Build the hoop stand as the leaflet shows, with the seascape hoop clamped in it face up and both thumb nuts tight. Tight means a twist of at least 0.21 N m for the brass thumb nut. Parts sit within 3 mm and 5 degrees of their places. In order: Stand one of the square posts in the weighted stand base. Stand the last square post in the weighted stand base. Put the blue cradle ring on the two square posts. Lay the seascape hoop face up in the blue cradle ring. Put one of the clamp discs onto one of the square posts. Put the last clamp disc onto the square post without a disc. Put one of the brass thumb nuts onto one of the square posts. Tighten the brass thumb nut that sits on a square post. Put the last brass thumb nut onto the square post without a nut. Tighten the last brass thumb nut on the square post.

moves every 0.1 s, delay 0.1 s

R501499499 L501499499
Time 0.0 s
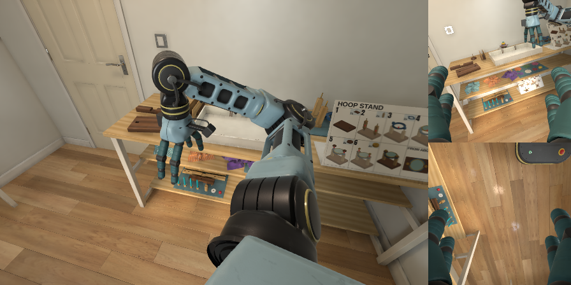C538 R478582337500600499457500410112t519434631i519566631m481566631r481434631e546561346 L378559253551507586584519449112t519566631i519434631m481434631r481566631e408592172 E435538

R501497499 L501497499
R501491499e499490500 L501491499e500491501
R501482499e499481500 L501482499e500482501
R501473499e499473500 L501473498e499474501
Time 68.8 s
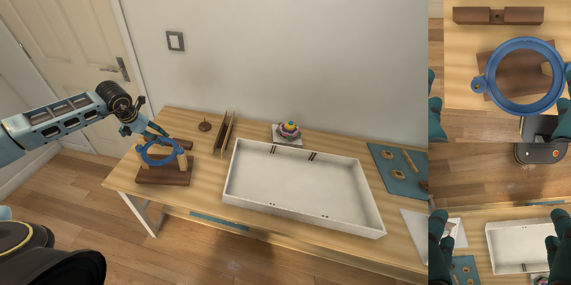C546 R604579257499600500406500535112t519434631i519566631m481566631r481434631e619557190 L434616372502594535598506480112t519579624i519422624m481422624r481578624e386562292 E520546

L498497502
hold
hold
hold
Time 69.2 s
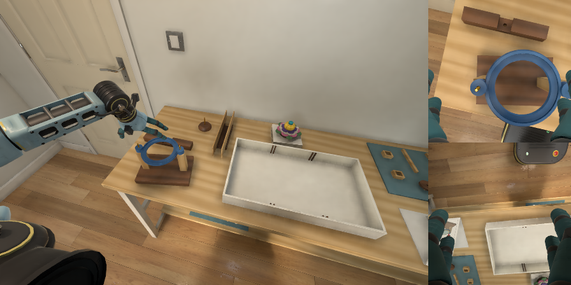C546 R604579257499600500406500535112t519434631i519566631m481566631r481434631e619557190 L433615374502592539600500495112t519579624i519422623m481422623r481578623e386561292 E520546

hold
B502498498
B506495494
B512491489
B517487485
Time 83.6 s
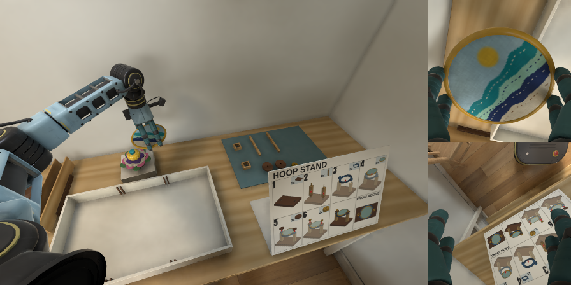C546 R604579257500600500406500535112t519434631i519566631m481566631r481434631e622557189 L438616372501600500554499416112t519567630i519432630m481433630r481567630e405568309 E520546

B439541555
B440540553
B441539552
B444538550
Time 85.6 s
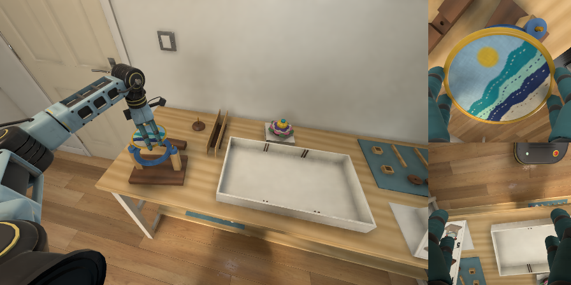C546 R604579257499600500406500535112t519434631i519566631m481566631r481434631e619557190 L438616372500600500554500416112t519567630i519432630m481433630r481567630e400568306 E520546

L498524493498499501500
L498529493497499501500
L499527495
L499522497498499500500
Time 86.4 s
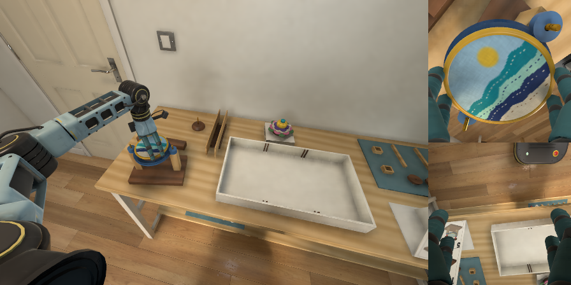C546 R604579257499600500406500535112t519434631i519566631m481566631r481434631e618557190 L437628370499600496556497417112t519567630i519432630m481433630r481567630e401572305 E520546

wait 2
L499499499
L498499499
L498500498
L498503498
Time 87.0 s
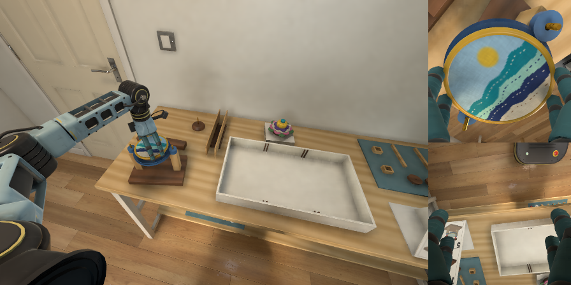C546 R604579257499600500406500535112t519434631i519566631m481566631r481434631e618557190 L437628370499600496556497417112t519567630i519432630m481433630r481567630e401571305 E520546

L499505499
L500506499
L500506499
L500507499
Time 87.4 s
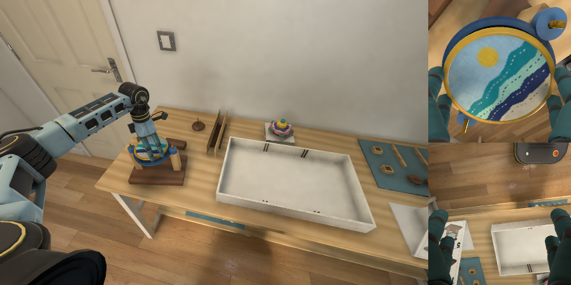C546 R604579257499600500406500535112t519434631i519566631m481566631r481434631e619557190 L437629370499600496556497417112t519567630i519432630m481433630r481567630e401572305 E520546

hold
L500503499
hold
Lt500485505r500483505
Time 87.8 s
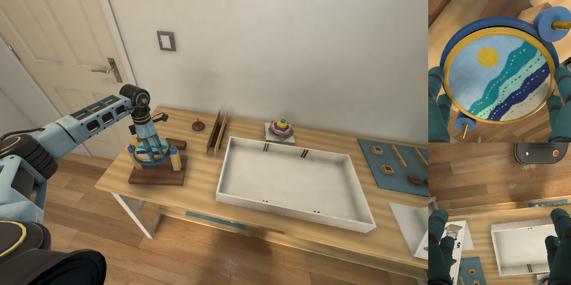C546 R604579257499600500406500535112t519434631i519566631m481566631r481434631e618557190 L437631370499600496556497417112t519567630i519432630m481433630r481567630e401572305 E520546

hold
L499500499
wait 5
L499500499t500493502i500510503m500509503r500492503
Lt500501500i500501500m500501500r500501500
Lt500502500i500498499m500498500r500502500
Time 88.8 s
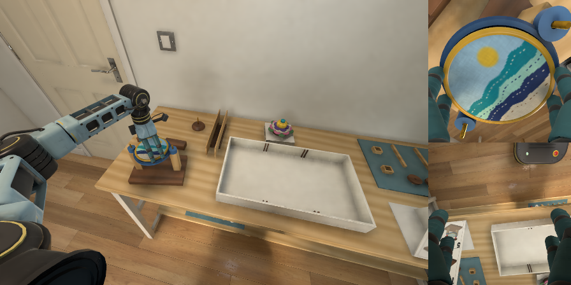C546 R604579257499600500406500535112t519434631i519566631m481566631r481434631e618557190 L437631370499600496556497417112t519568630i519431629m481432630r481568630e401572305 E520546

Lt500504498i500496497m500496498r500504498
Lt500509494i500489493m500490494r500510494
Li500487492r500508494
Lt499505497i500493496m500495497r500505497
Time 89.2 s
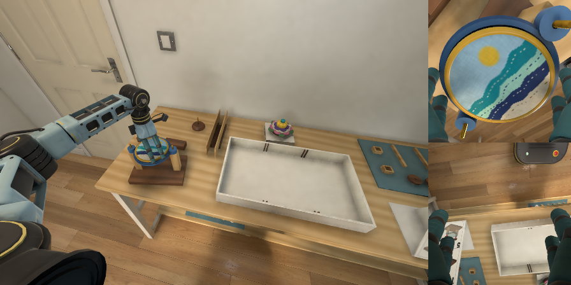C546 R604579257499600500406500535112t519434631i519566631m481566631r481434631e619557190 L437631370499600496556497417112t519575626i519424625m481426626r481575626e401572305 E520546

Li500501501
L500492498t500499500
L500480499
L509470498504500499500t500494504i500511507m500507504r500493504
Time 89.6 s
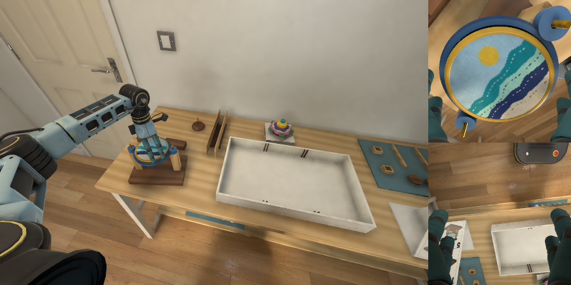C546 R604579257499600500406500535112t519434631i519566631m481566631r481434631e619557190 L437630370499600496556497417112t519577624i519422624m481423625r481578625e401572305 E520546

L526468497511501498500t500490506
L547476496519502496500t500489506i500512506m500514506r500486506
L564489495525502494500t500488504i500513503m500513504r500487504
L574499495524503491500t500489501i500512501m500511502r500489502
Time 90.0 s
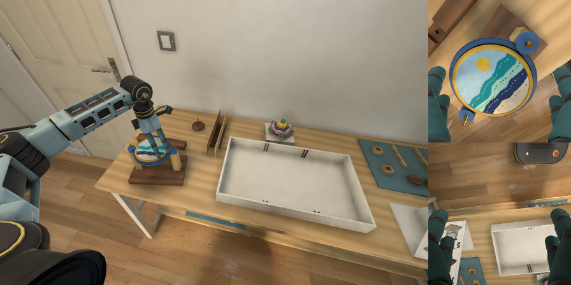C546 R604579257499600500406500535112t519434631i519566631m481566631r481434631e619557190 L443622370500600506555505417112t519568630i519432630m481430629r481570629e399570304 E520546

L579505495520504489500t500487500i500512500m500514501r500486501
L581507496513504486500t500489499i500511499m500513500r500487500
L581508497506505485500t500488500i500511500m500512500r500488500
L579508497500505484500t500489500i500512500m500512500r500488500
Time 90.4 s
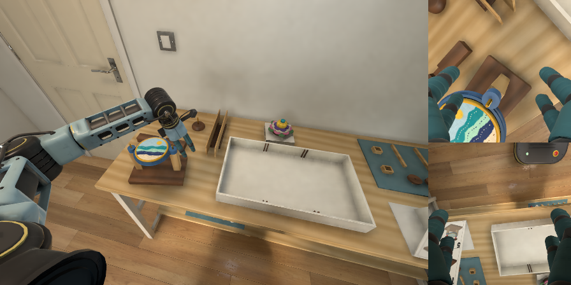C546 R604579257499600500406500535112t519434631i519566631m481566631r481434631e618557190 L471623369513595530553518418086t519551631i519449631m481448631r481552631e402574306 E520546

L575507497496506483500t500494500i500505500m500505500r500495500
L565506498494505484500t500496500i500505500m500505500r500495500
L551504498494505487500t500497500i500503500m500503500r500497500
L533503499496503491500t500493500i500510500m500511500r500489500
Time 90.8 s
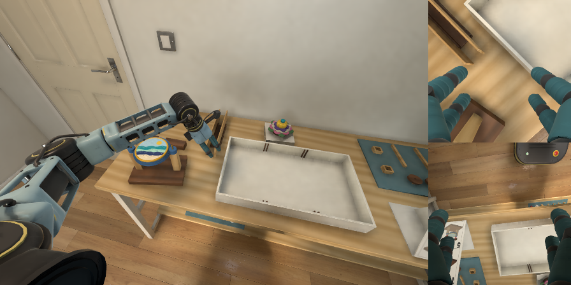C546 R603579257499600500406500535112t519434631i519566631m481566631r481434631e618557190 L495625368531592524551506414069t519542631i519457631m481456631r481544631e414580311 E520546

L517501499t500497500i500504500m500504500r500496500
Lt500501500i500499500m500499500r500501500
Li500497500m500497500r500503500
L500500499
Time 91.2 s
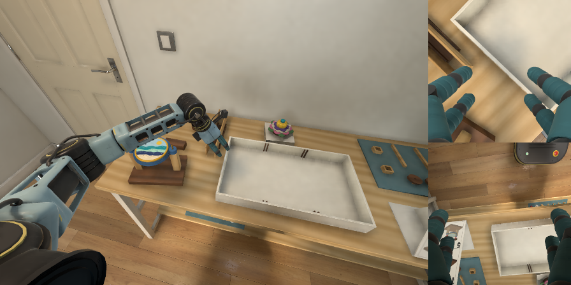C546 R603579257499600500406500535112t519434631i519566631m481566631r481434631e618557190 L502626368536591521549501413063t519539631i519461631m481460631r481540631e419582312 E520546

hold
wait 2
B502499498
B507496493
B514491485
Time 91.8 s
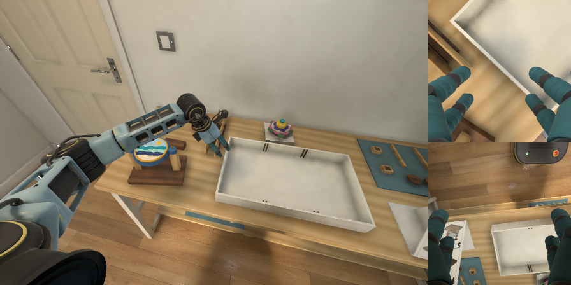C546 R604579257499600500406500535112t519434631i519566631m481566631r481434631e619557190 L502626368537591521549500413065t519540631i519460631m481459631r481541631e419582313 E520546

B522485477
B530480469
B537476462
B542472456
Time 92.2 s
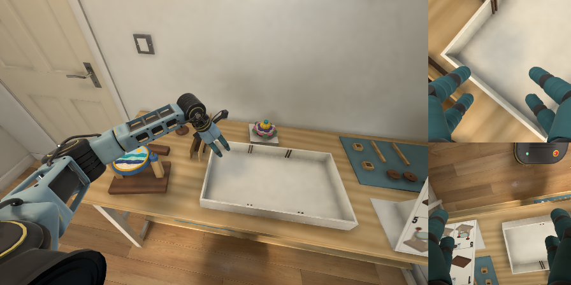C546 R604579257500600500406500535112t519434631i519566631m481566631r481434631e618557191 L503626368537591521549500413065t519540631i519460631m481459631r481541631e417582310 E520546

B547468451
L500499498 B551465447
B554462443
B556460441
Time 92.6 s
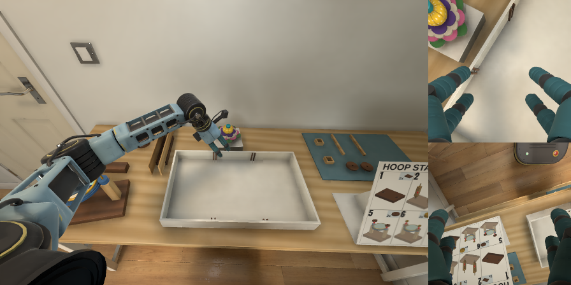C546 R604579257500600500406500535112t519434631i519566631m481566631r481434631e617557191 L502626368537591521549500413065t519540631i519460631m481459631r481541631e415582309 E520546

B558460439
B558460439
B557461440
B555462443
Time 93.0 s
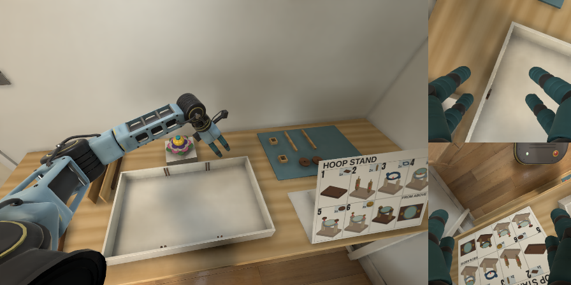C546 R603579257499600500406500535112t519434631i519566631m481566631r481434631e616557190 L502626368537591521549500413065t519540631i519460631m481459631r481541631e414582308 E520546

B551464446
B547467450
B543471455
B538475461
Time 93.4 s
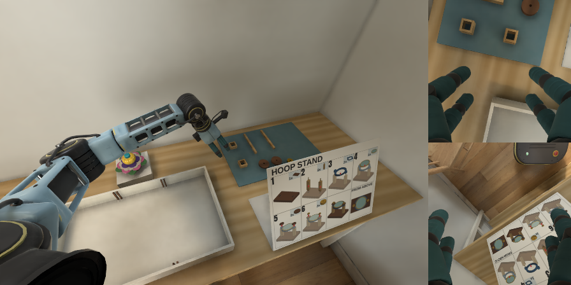C546 R603579257499600500406499535112t519434631i519566631m481566631r481434631e616558190 L502626367536591521549500413065t519540631i519460631m481459631r481541631e414582309 E520546

B531480468
B523485475
B516489483
B508494491
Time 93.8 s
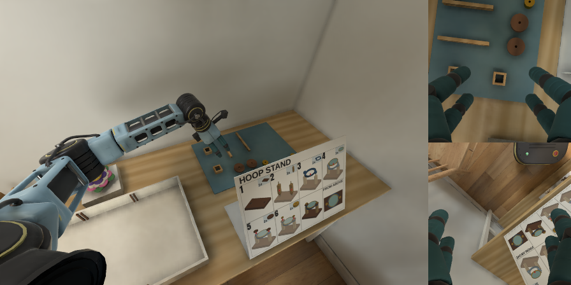C546 R603579257499600500406499535112t519434631i519566631m481566631r481434631e616558189 L501626367536591521549500413065t519541631i519460631m481459631r481541631e416582310 E520546

hold
hold
hold
hold
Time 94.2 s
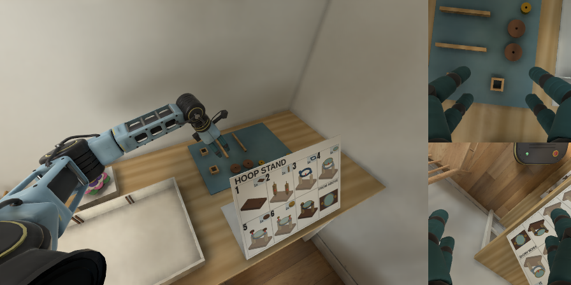C546 R603579257499600500406500535112t519434631i519566631m481566631r481434631e618558190 L502626368537591521549501413065t519541631i519460631m481459631r481541631e419582312 E520546

hold
hold
hold
hold
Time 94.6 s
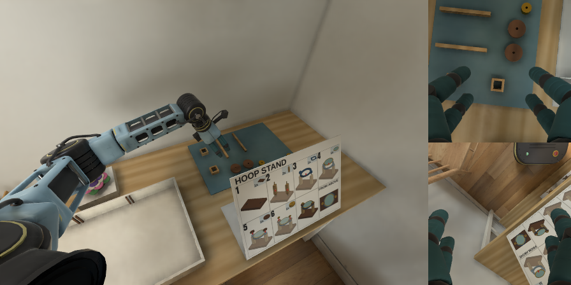C546 R603579257499600500406499535112t519434631i519566631m481566631r481434631e618557190 L502626368537591521549500413065t519541631i519460631m481459631r481541631e419582312 E520546

hold
hold
hold
L506508499500499500500
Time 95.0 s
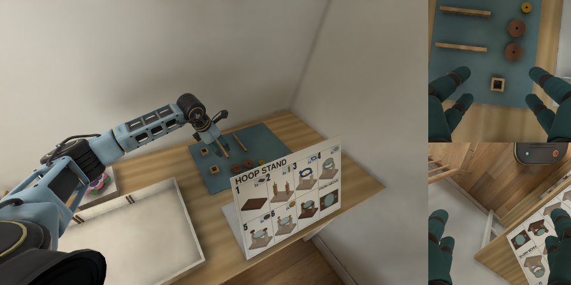C546 R603579257499600500406500535112t519434631i519566631m481566631r481434631e618557190 L502626368537591521549500413065t519541631i519460631m481459631r481541631e419582312 E520546

L513518499
L524532499500498500500
L532542499500497500500
L536546498500496500500
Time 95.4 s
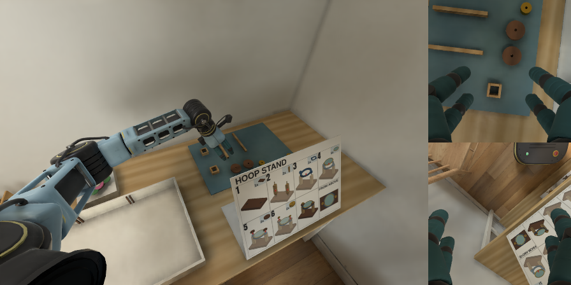C546 R603579257499600500406500535112t519434631i519566631m481566631r481434631e618557190 L506631368536591521550500413065t519541631i519460631m481459631r481541631e423584313 E520546

L535544498
L528536498501497499500
L520527498
L511516498
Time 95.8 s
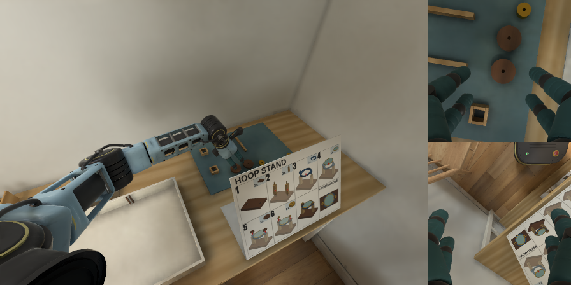C546 R603579257499600500406500535112t519434631i519566631m481566631r481434631e618557190 L518646368535591522553500415065t519541631i519459631m481459631r481541631e434589313 E520546

L505507498501499500500
hold
hold
hold
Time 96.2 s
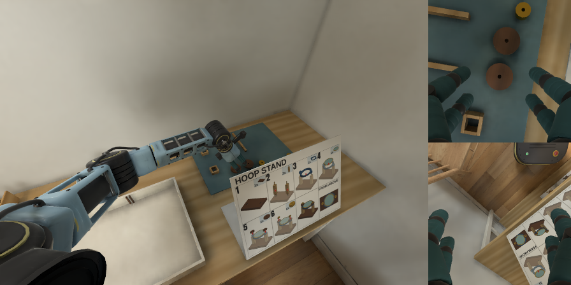C546 R603579257499600500406500535112t519434631i519566631m481566631r481434631e618557190 L520649367535591523554500416065t519541631i519459631m481459631r481541631e437591312 E520546

L503509502
L507519505
L511528507
L511531508
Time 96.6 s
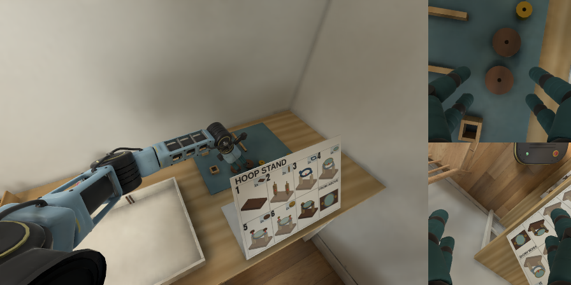C546 R603579257499600500406500535112t519434631i519566631m481566631r481434631e618557190 L521652368535591523554500416065t519541631i519459631m481459631r481541631e439591312 E520546

L510529507
L508524505
L505515503
hold
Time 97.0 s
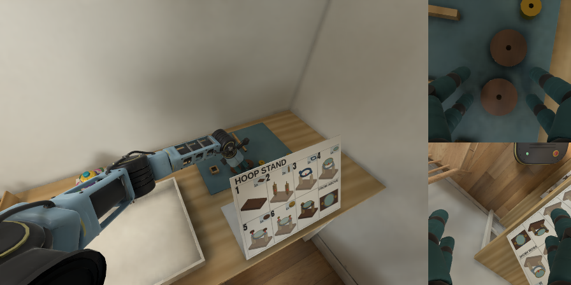C546 R603579257499600500406500535112t519434631i519566631m481566631r481434631e618557190 L525662371535591523554500416065t519541631i519459631m481459631r481541631e448593311 E520546

L499502500
hold
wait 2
Lt500494500i500506500m500506500r500494500
Lt500488500i500512500m500512500r500488500
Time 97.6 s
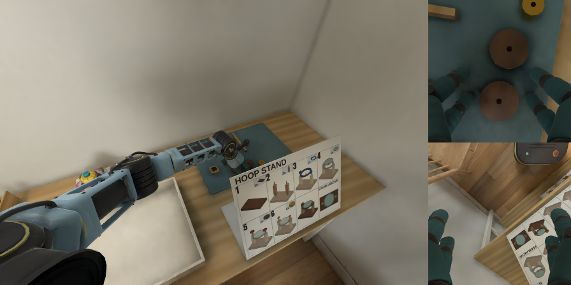C546 R603579257499600500406500535112t519434631i519566631m481566631r481434631e618557190 L526663371535591523554500416065t519541631i519459631m481459631r481541631e450593310 E520546

Lt500488500i500512500m500512500r500488500
Lt500488500i500512500m500512500r500488500
Lt500495500i500505500m500505500r500495500
Lt500496500i500506500m500500499r500500499
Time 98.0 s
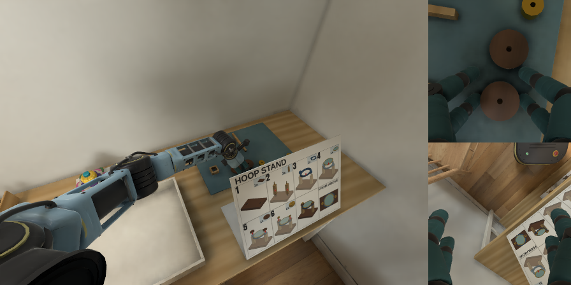C546 R603579257499600500406500535112t519434631i519566631m481566631r481434631e618557190 L526663371535591523554500416040t519527631i519471631m481471631r481530631e450593310 E520546

Lt500498499i500505498m500507498r500493498
Lt500492498i500513496m500516496r500484496
Lt500487496i500520493m500524493r500475493
Lt500488496i500519493m500526492r500474492
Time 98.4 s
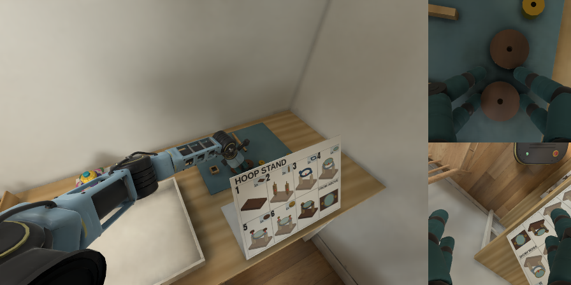C546 R603579257499600500406500535112t519434631i519566631m481566631r481434631e618557190 L526663371535591523554500416030t519523630i519477630m481472631r481530631e450593310 E520546

Lt500494498i500511496m500524492r500475493
Lt500511504i500485506m500505501r500494501
Lr500493501
Lt500509503i500484505m500507500r500492500
